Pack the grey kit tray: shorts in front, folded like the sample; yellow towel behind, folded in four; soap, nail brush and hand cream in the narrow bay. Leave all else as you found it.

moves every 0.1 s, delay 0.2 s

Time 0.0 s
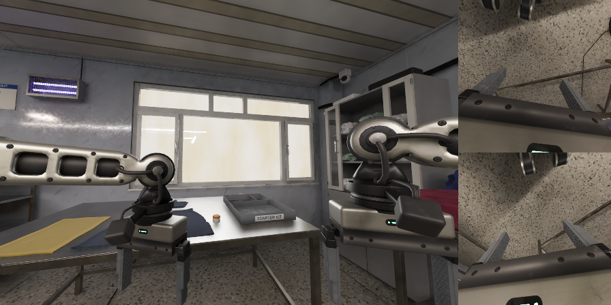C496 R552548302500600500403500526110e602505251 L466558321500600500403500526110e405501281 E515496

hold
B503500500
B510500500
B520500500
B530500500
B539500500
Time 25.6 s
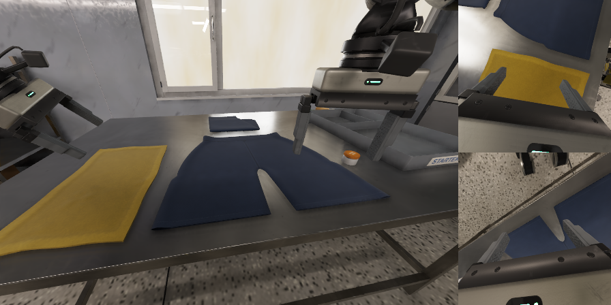C530 R545533306500600500401500517110e599491260 L417539334548579537530525408110e374520249 E510530

L515515527486481478500e504533526
L521515530485484481500e509533534
L527514533486486484500e512522536
L534512535487489488500e516515538
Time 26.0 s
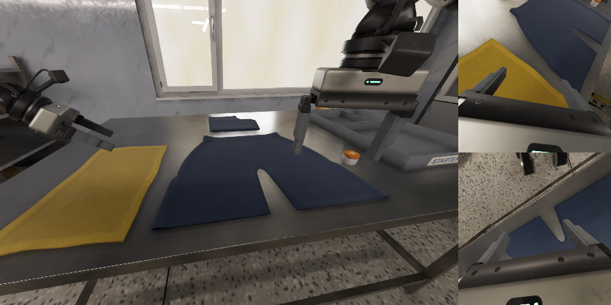C530 R545534306500600500401500517110e599492260 L421546345562568539561490421110e374536257 E510530

L539508535488491491500e520510540
L543505534489492494500e524504542
L546502532490493497500e526496540
L547497529492493500500e528491538
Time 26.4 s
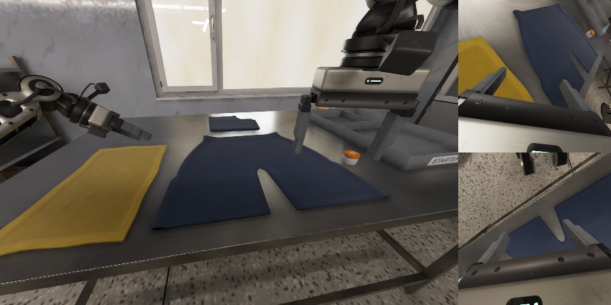C530 R545533306500600500401500517110e599491260 L437550359567565536568465436110e381543274 E510530

L547493526494493503500e530485536
L545490523495493504500e530480532
Re500500500 L542486521497493505500e530475527
L537485519499492507500e530473523
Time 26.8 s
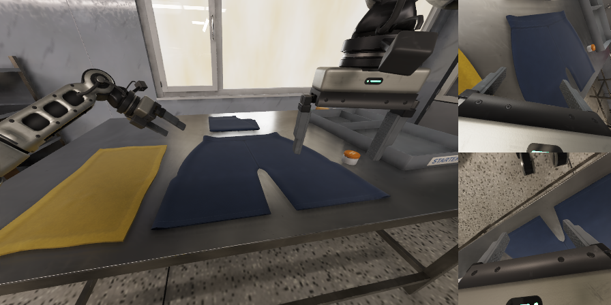C530 R545533306500600500401500517110e599491260 L456548371563570534574459447110e393540290 E510530

L533485517500492509500e531471520
L527486515501490510500e529471515
L520489514501489511500e526471509
L511494513501488512500e524476507
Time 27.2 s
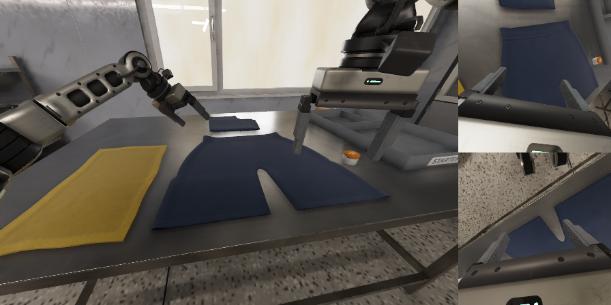C530 R545533306500600500401500517110e599491260 L472542379550577539584467457110e406529301 E510530

L503498512502488512500e521480506
L498501511502488511500e517484503
L494502510502489510500e514487502
L492502508502490510500e512490502
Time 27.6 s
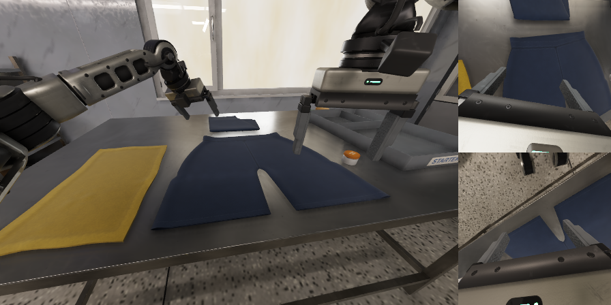C530 R545533306500600500401500517110e599491260 L476540385529583548595483472110e417518304 E510530

L492502506502491508500e510492502
L493501505502493506500
L495500504501495505500
L496500503501497503500
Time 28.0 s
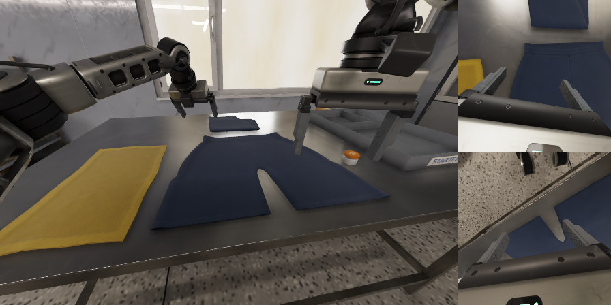C530 R545534306500600500401500517110e599491260 L473541388511584553599496486110e422513305 E510530

hold
hold
L501500500500500500500
hold
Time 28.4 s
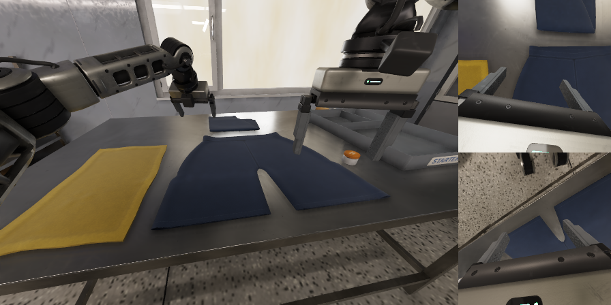C530 R545533306500600500401500517110e599491260 L471541389506584554599500490110e423512305 E510530

R500500500500500500497 L500500500500500500496
R494501500501499500500 L500502501
R486502501501498500495 L500505502500500500494
R478503502502496500500 L500507504
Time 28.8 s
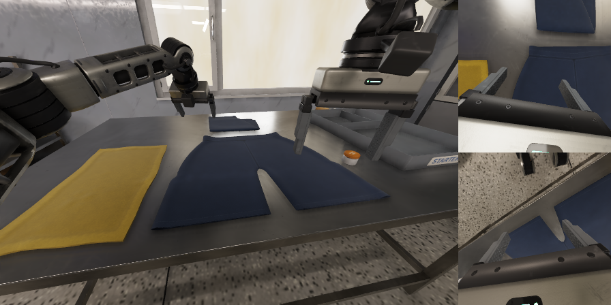C530 R545533306500600500401500517107e599491260 L471541389506584554600500490106e424512305 E510530

R475503502502496500495 L500508505500500500494
R473505502503495500500 L501509505
R471506502503495500494 L501510506500500500494
R469507502503495501500e481495509 L500511506
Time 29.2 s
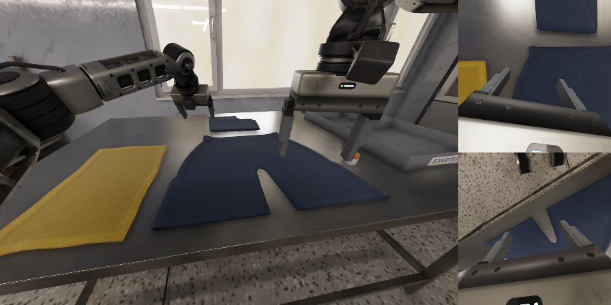C530 R534535307500600504401500511097e593490264 L472544391506584554599500490095e424514306 E510530

R468508502504495501494 L500512506500500500492
R467510502504494500500 L501512506
R466512502504493500493 L501512507500500500493
R465513502504493501500 L501513506
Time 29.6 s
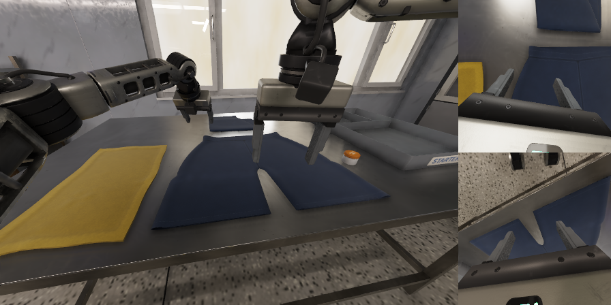C530 R521538307499600509400499503085e584488269 L472549394506584554600500490081e426516307 E510530

R465514502504493501493e476499511 L500514506500500500492
R466515502504494500500e474499510 L500514506
R466516502504494500493e474501510 L501515506500500500492
R466518502504493501500e475504510 L501515505
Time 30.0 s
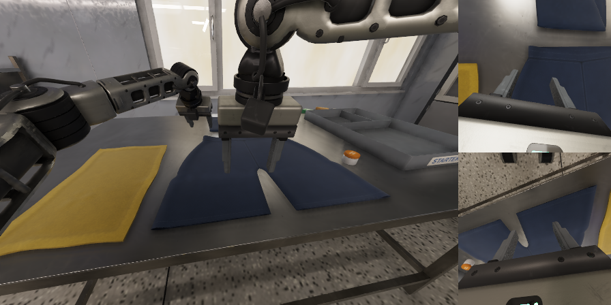C530 R508544308498599514400499494071e577488273 L472554396506584554599500490066e427518308 E510530

R467518501504493501493 L501514504500499500492
R468519501504493500500 L501514504
R469518501504493500494 L501514504
R471519501504493501500 L500514503
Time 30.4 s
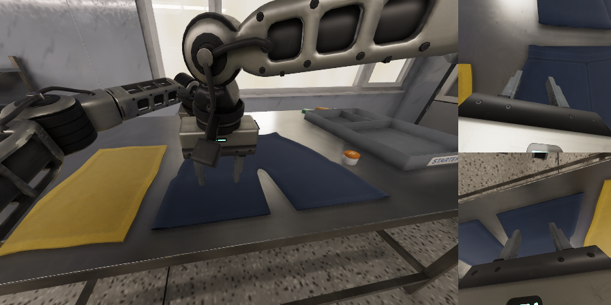C530 R493551309496598519401499484057e566489277 L472560398505584554600500491050e428521309 E510530

R472519501505494501500 L500514502
R473519501504495501500 L500514503
R474519500504496501500 L500513503
R477520500504496501500e479506502 L500513502
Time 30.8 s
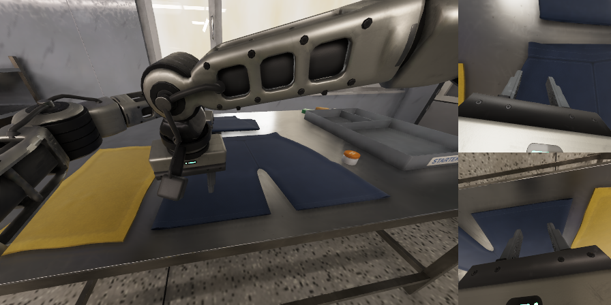C530 R481559309494597525403500475051e555493280 L473566399505584554600500491050e429524310 E510530

R479520500504497501500e480505501 L500512501
R482520500503497501500e482507502 L500511501
R483519500503497501500e484508502 L500510501
R485518500502498501500e486509502 L500509501
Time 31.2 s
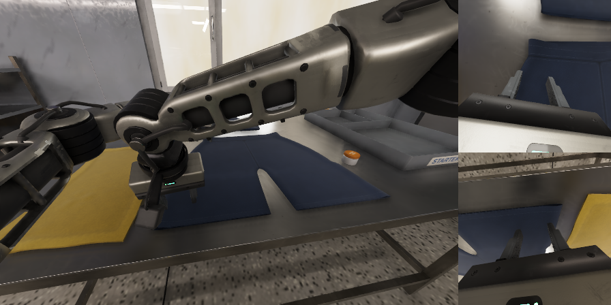C530 R470569309491595530405500469051e544496281 L473572400505584554600500491050e430527311 E510530

R487516500502499501500e488507501 L500508501
R492511501502499501500 L500505501
L500502500
hold
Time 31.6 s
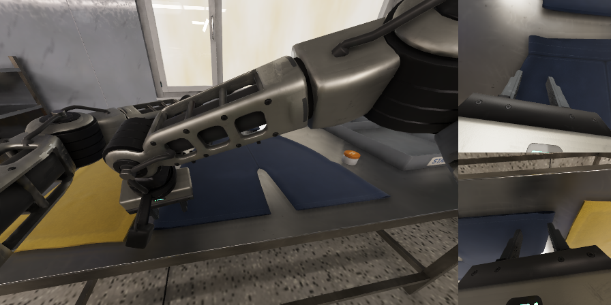C530 R465576309489594532406500467051e538499282 L473576401505584554600500491050e430529311 E510530

hold
hold
R501504499 L501504500
R502508499 L502508499500501500500
R502506498 L502507499
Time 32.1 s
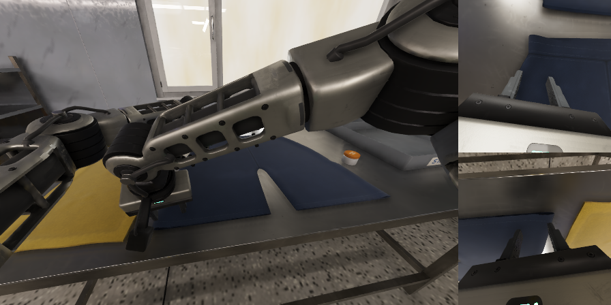C530 R465576309489594533406500467051e538499282 L473576401505584554600500491050e430529311 E510530

L500502499
hold
R500501501 L500500500
R500502501 L500501501
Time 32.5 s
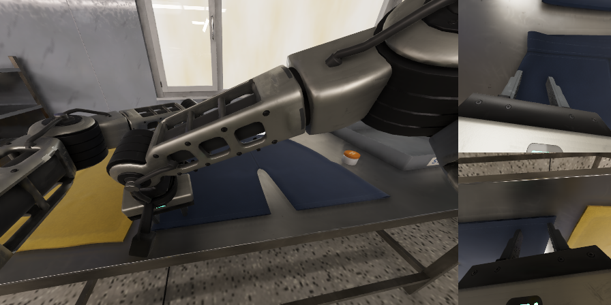C530 R466578309489594533406500467051e538500282 L473578400505584554599500490050e430530311 E510530

R500503501 L501502501
L501502501
R499502501 L500502501
R499503501 L500502502
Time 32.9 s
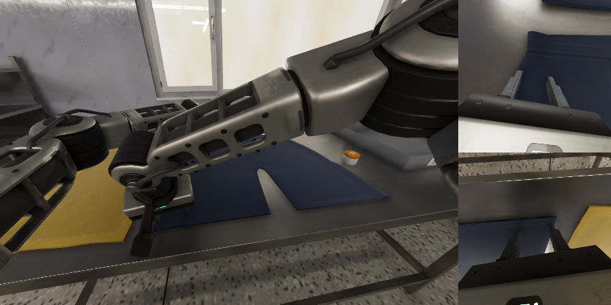C530 R466579309489594532406500467051e538500282 L473578401505584554599500490050e430530311 E510530

R500503501499500500497 L500502502
L500502501
R500502500
L500503501
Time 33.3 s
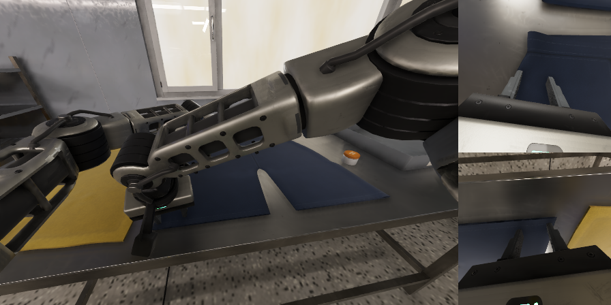C530 R465579310489594532406500467048e538501283 L473579401506584554599500490050e431531311 E510530

hold
R500503500
R500503500500500500503
hold
R500503500500500500497
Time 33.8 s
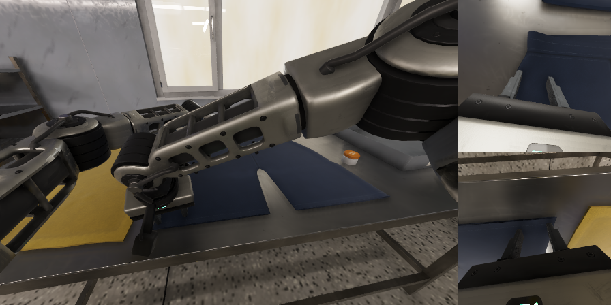C530 R465579310488594532406500467051e538501283 L473579401506584554599500490050e431531311 E510530

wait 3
L500504501
hold
R500503500499500500503
L500504501
L500505502
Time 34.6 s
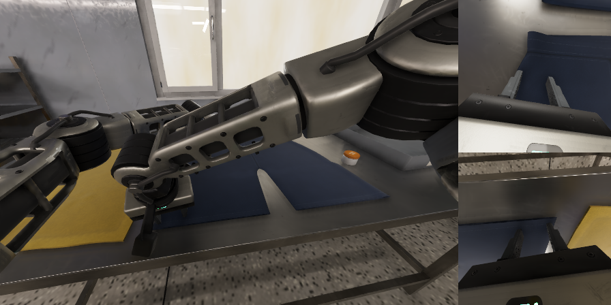C530 R465579310488594533406500467048e538501283 L473579401506584554599500490050e431531311 E510530

R500503500500500499497
L500504501
R500503500499500500496 L499504501499500500495
L500505501
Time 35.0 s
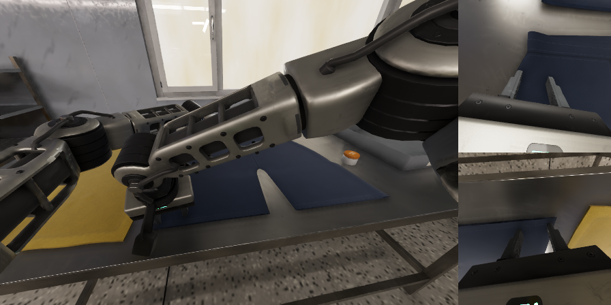C530 R465579310489594532406500467048e538501283 L473579402506584554599500490050e431531311 E510530

R500504500
L499505501500500501500
R500504500500500500495 L499505501500500501495
hold
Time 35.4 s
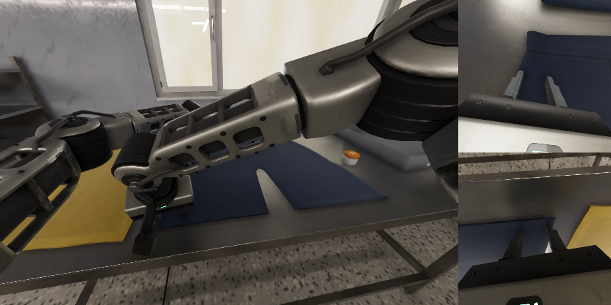C530 R465579310488594532406500467044e538501283 L473579402506584554599500490045e431531311 E510530

hold
hold
R500504500499500499495 L499506501499500500494
hold
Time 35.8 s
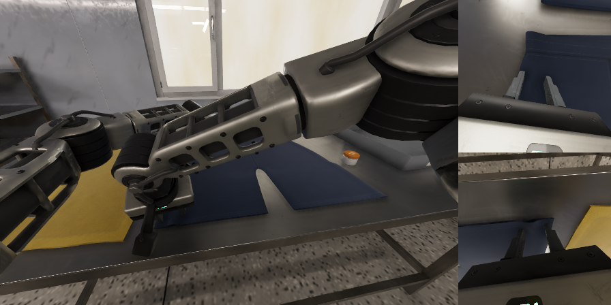C530 R465579310488594533406500467040e538501283 L473579402505584554599500490040e431531311 E510530

hold
L499505500
R500504500500500500494 L499505500500500500495
L499506501
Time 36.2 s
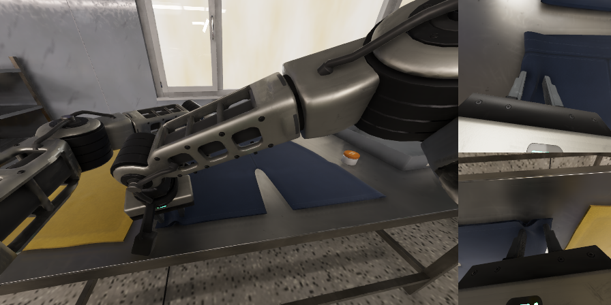C530 R465579310489594532406500467035e538501283 L474579402506584554599500490034e432531312 E510530

hold
R500504500499500500500
R500504500499500500495 L499505501499499501495
hold
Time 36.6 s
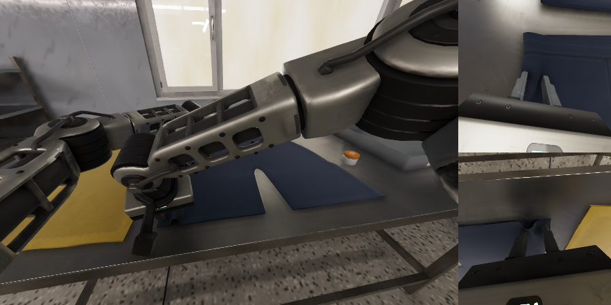C530 R465579310488594533406500467029e538501283 L474579402506584555599499489030e431531311 E510530

R500504499499500500495 L499506501499500501495
hold
R500504499499500499494 L498505500500500500494
L498506501
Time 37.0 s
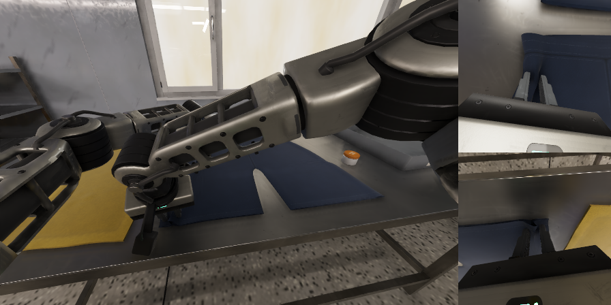C530 R465579310488594533406500467020e538501283 L474579402505584554599500490020e432531312 E510530

R500505499499500500495 L498506501499500500495
hold
R500504499499499500496 L499506501499500501497
hold
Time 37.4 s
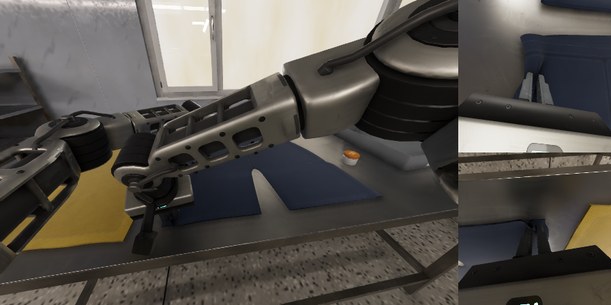C530 R465579310488594533406499467011e538501283 L473579402506584554599500490011e431531311 E510530

L499506501500500501495
hold
hold
L499506501499499500500
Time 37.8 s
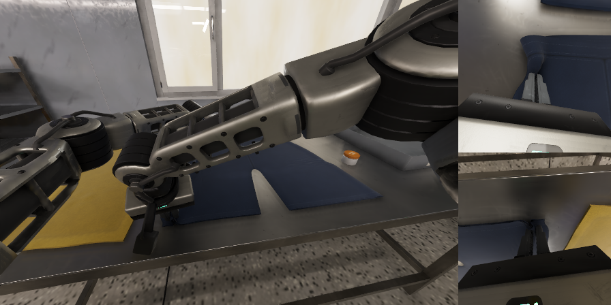C530 R465579310488594532406500466008e538501283 L474579402506584555599500489004e432531312 E510530

hold
L499507501499500500500
hold
L498506500
hold
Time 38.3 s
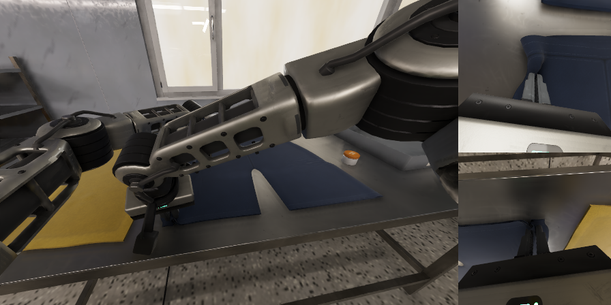C530 R465579310488594532406499466008e538501283 L474579402505584554599500490004e432531312 E510530

L499506501
hold
hold
hold
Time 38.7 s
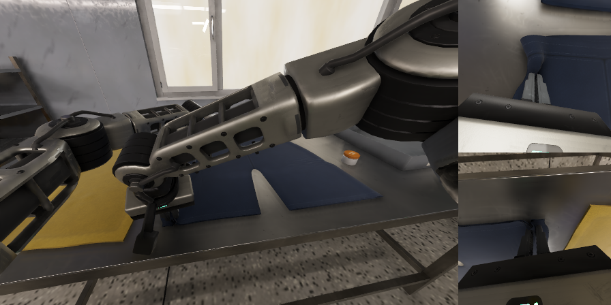C530 R465579310488594532406499466008e538501283 L474579402506584554599500490004e432531312 E510530

hold
hold
R500505499
hold
R500504499
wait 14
R500505499
hold
R500504499
hold
hold
hold
hold
hold
hold
hold
hold
hold
hold
hold
hold
R500505499
hold
R500504499
hold
hold
hold
hold
hold
hold
hold
hold
R501503499500501499500 L500505500
R502502499 L501504501
R502498499 L501502501500499500500
R502493499 L501498501
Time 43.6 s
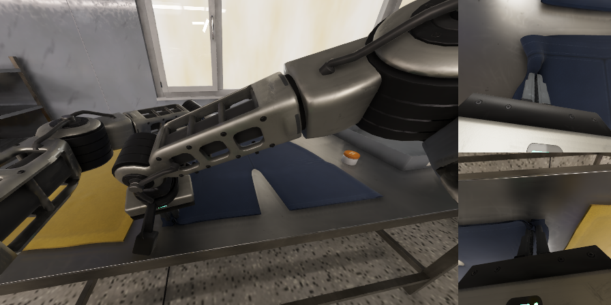C530 R466579310489594533406500467008e538501283 L474579402506584554599500490004e432531311 E510530

R501487499500501500500 L500494501501500500500
R501483500501501500500 L501490501502500500500
R502479500501501500500 L501487500502500500500
R504477500501501501500 L502485500502500500500
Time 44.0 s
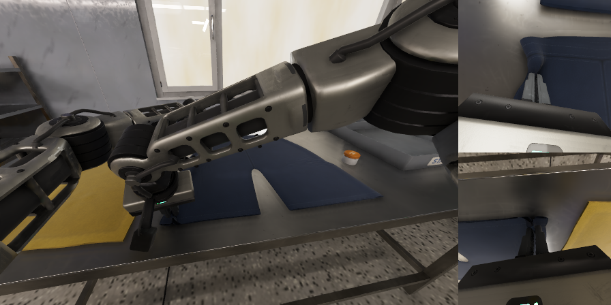C530 R466575310489594533405501468006e539500282 L474577402505584555600500490003e432530311 E510530

R506475501502502501500 L504484501503500500500
R507475501502502501500 L505483502503500500500
R509474501502502500500 L506483502502500500500
R511474501 L507484502502500500500
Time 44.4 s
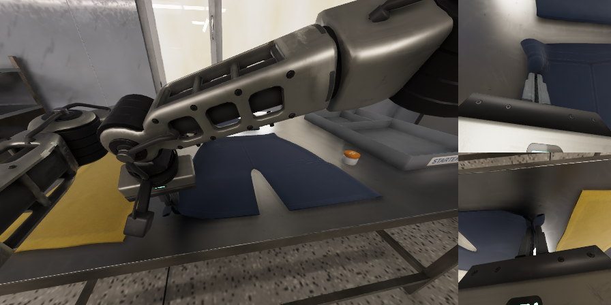C530 R469564310489592536404500470006e543494280 L476570402505581558600500490003e432527311 E510530

R512474502502501501495 L508484502503500500500
R513475502502502501500 L509484502503500499500
R514478502502502500500 L509486501503500499500
R513481501501501500500e512490492 L508488502
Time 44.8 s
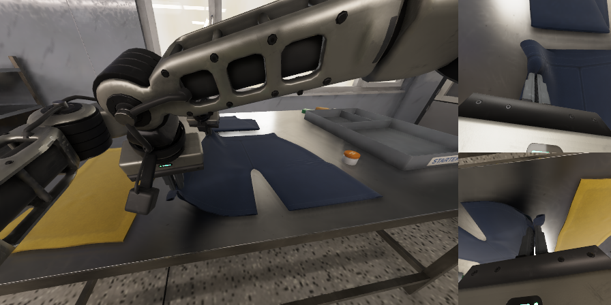C530 R473554311489591539404500472004e548490278 L478564403505580560600500490003e433525311 E510530

R508488501 L505493502
L502497501501500500500
hold
hold
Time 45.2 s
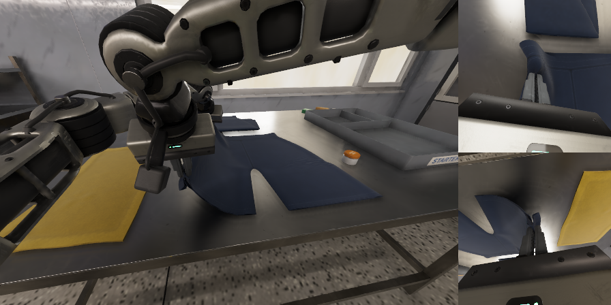C530 R477548312489591541404500473004e553486275 L481559403506579562600500491003e436523311 E510530

hold
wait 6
R506492500501501501500 L504494500502500500500
R512483502502501501500 L508487500504500500500
R518478502502502501500 L512484501504500500500
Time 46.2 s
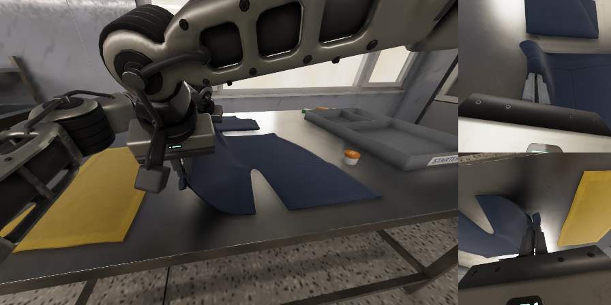C530 R477548312489591541404501473004e554486275 L481559403506578562600500491003e436522311 E510530

R521479503502502500500 L514486502503500500500
R524478504502502500500 L515487503503500500500
R527477504502502501500 L517486503504500500500
R530479504502502501500 L518487504504500499500
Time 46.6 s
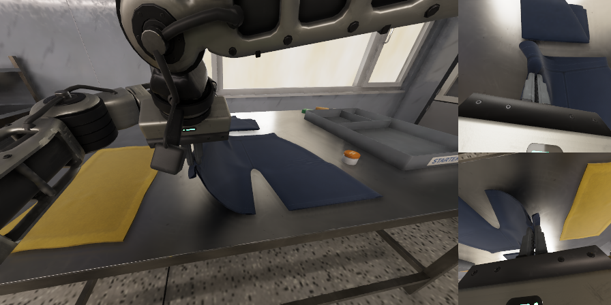C530 R484540313489589543403500475004e560484272 L486554403506575565600500491003e438521311 E510530

R532481505502502500500 L519488504503500499500
R533483505502502500500e527496487 L520489504503500500500
R533484505503502500500 L520490504504500500500
R533487504502502500500 L520492504504500500500
